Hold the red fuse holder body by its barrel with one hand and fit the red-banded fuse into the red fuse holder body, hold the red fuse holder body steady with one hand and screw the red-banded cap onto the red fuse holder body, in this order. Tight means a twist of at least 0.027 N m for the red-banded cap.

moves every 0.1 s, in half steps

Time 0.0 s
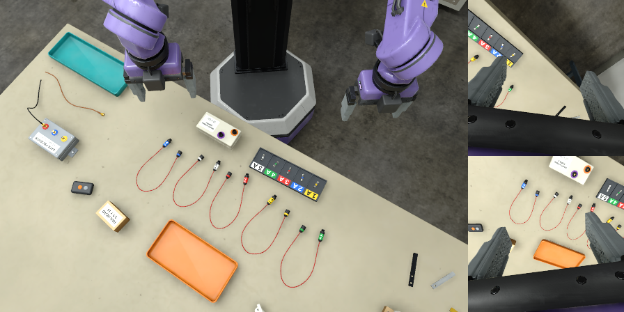C569 R454666348500600500600500503094e423603426 L558680340500600500600500503094e569604420

R500500500500500500460 L500500500500500500460
R507504498500502500460 L502500501497502500460
R516514495497504500460 L503502502494506501460
R537530487494510501460 L508506503486512502470
R561550478492516501460 L515510503476520502500
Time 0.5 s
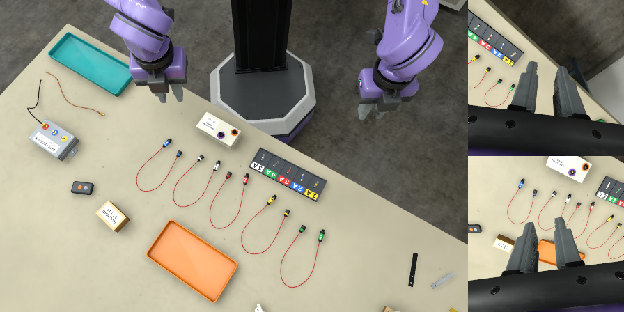C569 R457668347500600499600500500013e425602425 L559680340500600496600500500024e569603422

R581566470490522503500 L521514505468526504500
R596578466488526503500 L525516506462530505500
R602584463486528505500 L525516506459532505500
R605586461485528504500e586520454 L525516506459532505500
R607586459485530504500 L520514507465528504500
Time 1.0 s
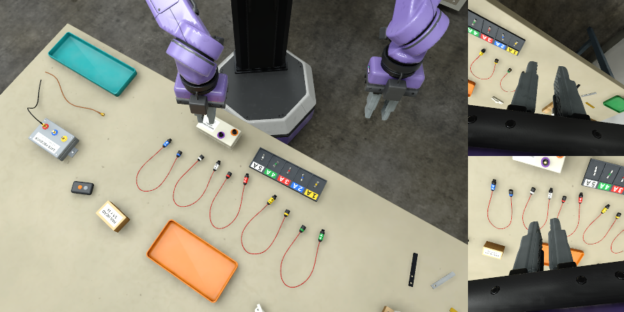C569 R474683341496600492599503484013e438604418 L563683341494596473598501480024e576597431

R607588459485530504500 L515512506472522504500
R608588460483530503500 L509508504482514501500
R608588460483528503500
R608588460483528503500
R605588461485528504500
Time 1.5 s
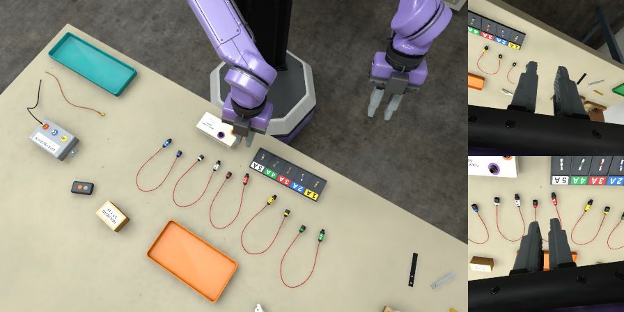C569 R494699333491598484594503465013e458612410 L565684341490593464596500473024e581595435

R605588461485530504500
R608588460485528504500e593598464
R604590462484528501500e574612460
R596590466486524502500e555624461
R574594473487520501500e539622464
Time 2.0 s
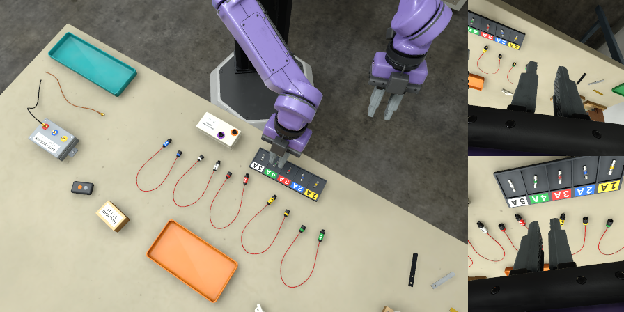C569 R513716326485596478586502449013e474630402 L565684341490593464596499473024e581595435

R551594481490514500500e521610471
R528584488e506586478
R515568493e502564484
R505546496
R501526498498502499500
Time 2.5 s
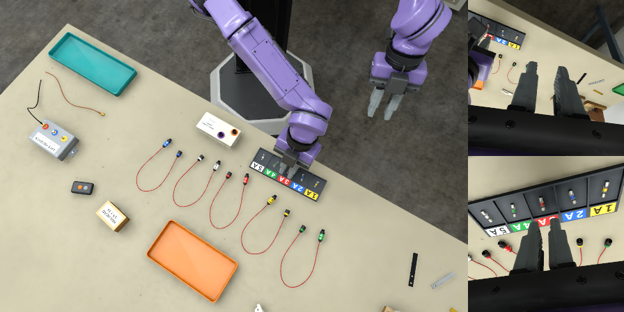C569 R518729324484596476583500445013e477646398 L565684341490593464596500473024e581595435

hold
hold
hold
hold
R498506499
R498514499
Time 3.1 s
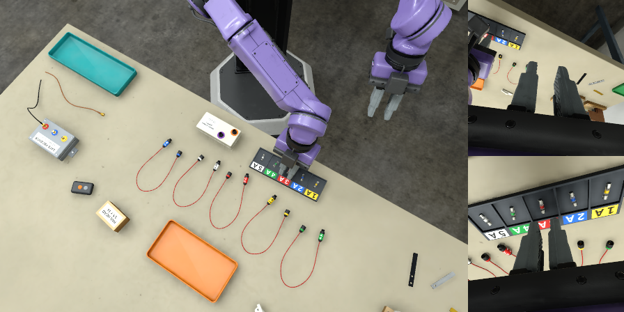C569 R518731324484596476583500444013e477648398 L565684341490593464596500473024e581594435

R500524500
R500532500
R500530500
R499524502
R499514502
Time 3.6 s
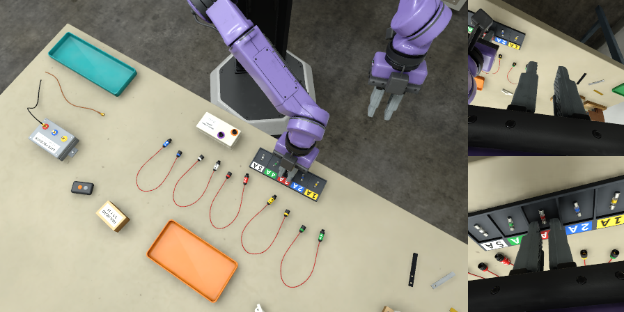C569 R518736324484596476583500444013e478651398 L565684341490593464596500473024e581594435

hold
hold
hold
R500500500500500500487
hold
hold
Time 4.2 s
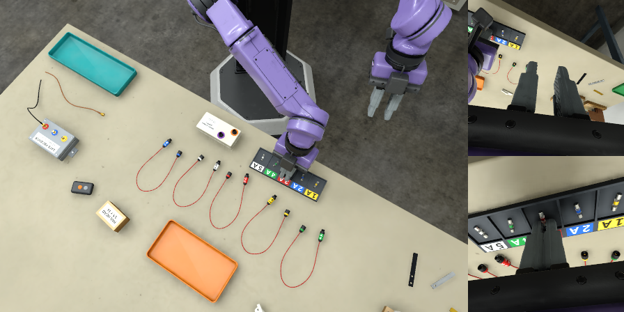C569 R518736324484596476583500444004e478651398 L565684341490593464596500473024e581594435

hold
R500498500
R500490500
R497478500499498502500 L497500500
R483460503493496502500 L486506495
R463444503488494503500 L471514492
R432434505478490506500e451380513 L443530483
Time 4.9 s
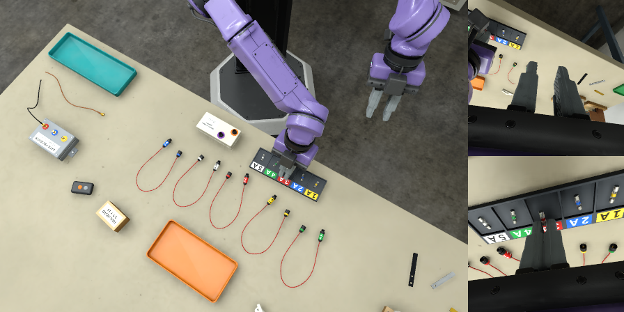C569 R516732324484595473584499446004e476645398 L564685341490593464596500473024e580595434

R405430508469486509500e446362527 L415544478
R385432512462482512500 L391558470
R375432515459478512500 L379562466
R369434516458478514500e486374574 L374566465
R367434517458478514500e489390576 L373568464
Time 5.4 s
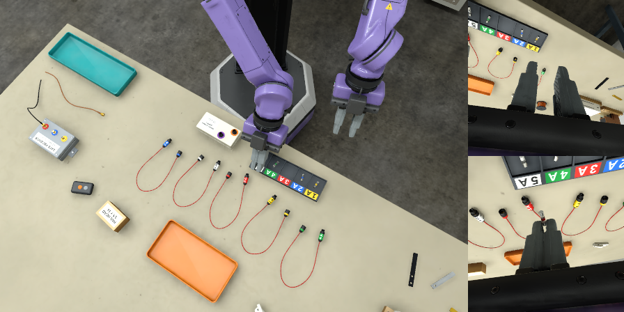C569 R497719325482584449590493457004e468619406 L546695335491593464596499473024e568600425

R364434517458478514500e479408569 L370570465
R364434517459478515500e446424554 L370570465
R365436518461478513500e410440538 L368570463e431574449
R369438516459478512500e361458525 L368568463499502502500e444584447
R376438514457478511500e312482517 L368568463e457592444
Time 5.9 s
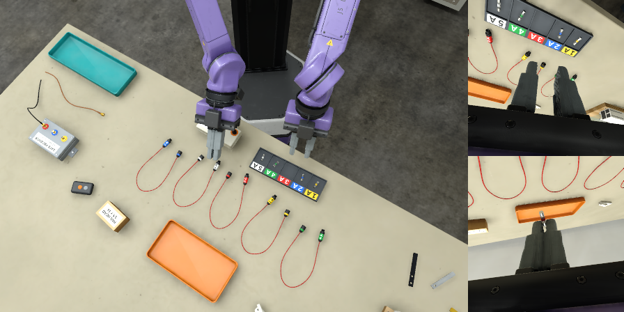C569 R471706328484566426595492471004e457605416 L522708328491593465596499473024e553613415

R386440511457478511500e284508518 L371568463e461602445
R407448509464482508500e298526519 L371568463e463614446
R429460505471486506500e336534521 L376568464e462628450
R458474504e395528515 L392572468e465632460
R477486501489496505500 L414572475e471630469
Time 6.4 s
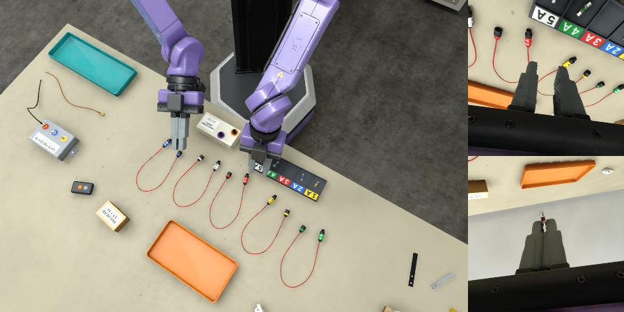C569 R453698330490548413598491484004e424607420 L498721322490593465596500472024e546635405

L446566483e480604480
L471554489e490574490
R500498500 L490534493
hold
hold
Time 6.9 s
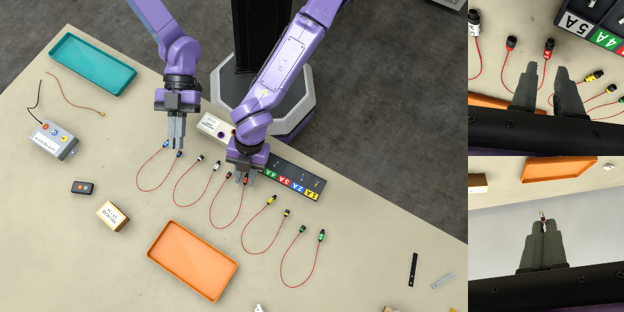C569 R452697330490546412599493485004e421608420 L491730320490593464596500472024e543649402

hold
hold
L498508499
L498516499
L498526499e504528495
L500532497e508536493
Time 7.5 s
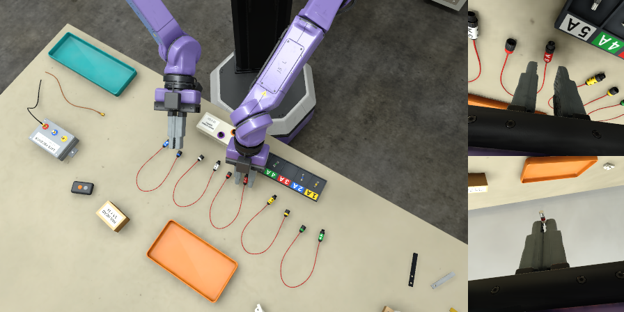C569 R452697330490546412599493485004e421608420 L490732319490593464596500472024e543651402

L500532497e508534496
L501526498e506528495
R500500500
hold
hold
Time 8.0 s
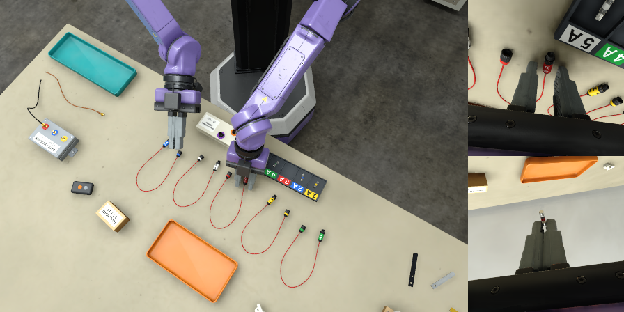C569 R452697330490546412599493485004e421608420 L490736319490593464596500472024e544656401

hold
hold
L500500500500500500476
hold
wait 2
L500496500
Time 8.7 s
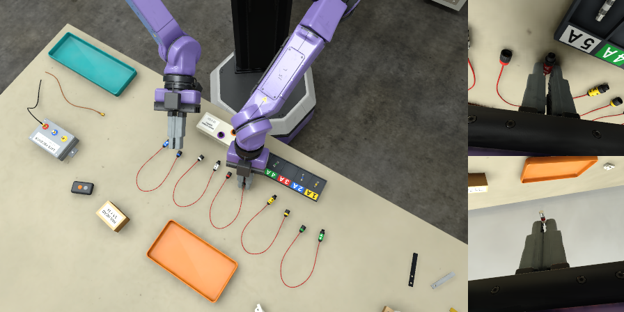C569 R452697330490546412599493485004e421608420 L490737319490593464596500472009e544656401

L500486500
L500474503503496502500e512486497
L502462507509490504500e517482497
L505456514517482507500
L509456519525474510500
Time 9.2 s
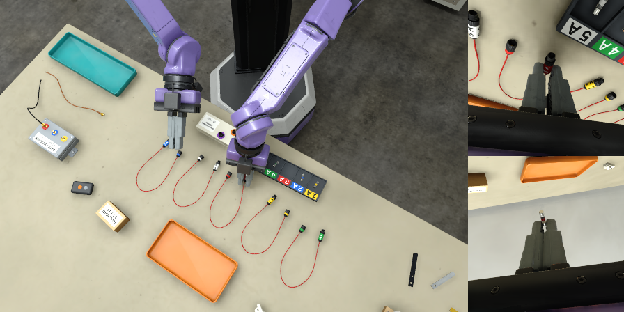C569 R452697330490546412599493485004e421608420 L491731320489594468597503477009e546653401

L511460523531470515500
L513466527535466516500
L513466527537464517500
L512466528537462517500
L512468528537462517500
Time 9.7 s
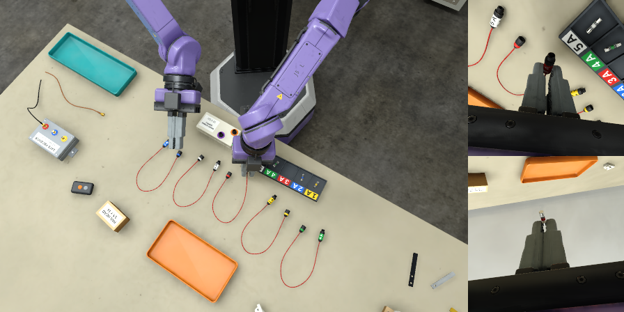C569 R452697330490546412599493485004e421608420 L493725325484598486599516502009e548653400

L512470528537462517500
L513474527537462517500
L511478525537464517500
L510482524537464517500
L510486524537464517500
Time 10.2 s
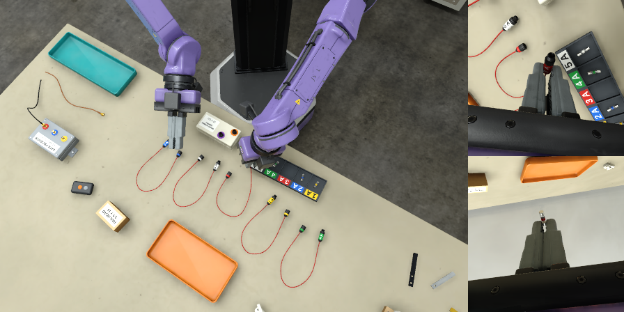C569 R452697330490546412599493485004e421608420 L495720330475597504593523530009e551654399

L511488523537462517500
L509490521537462517500
L509490521537462517500
L509490521537462517500
L509490521537462517500
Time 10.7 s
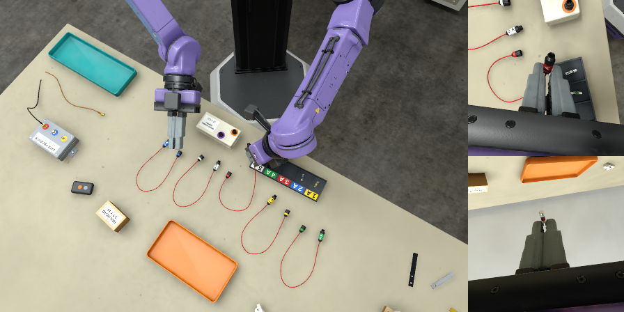C569 R452697330490546412599493485004e421608420 L496718334461590519579522557009e554656398

L511490523537462517500
L511490523537464517500
L509488521537464517500
L509488521537464517500
L509490521537462517500
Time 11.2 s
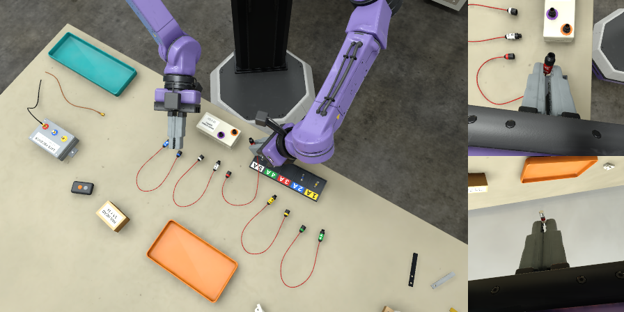C569 R452697330490546412599493485004e421608420 L498716338446580528561514578009e563656396

L509490521537462517500
L509488521537462517500
L509488521537462517500
Re487508501 L509488521537462517500
R509498501497498500500e480516497 L509488521537462517500
